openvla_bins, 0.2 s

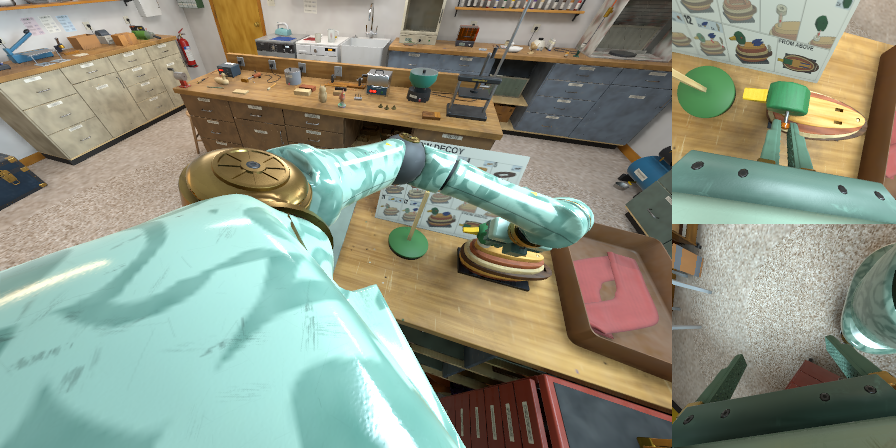R 105 798 293, -25 87 42, -25 -48 84, 110. L 416 48 588, 16 25 96, 94 26 -22, 11. Base. Head 69 48. Camera 1483, 0 -66 -75

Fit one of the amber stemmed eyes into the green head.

128 128 128 128 128 128 255 128 127 129 128 128 128 0 128 128 128 128 128
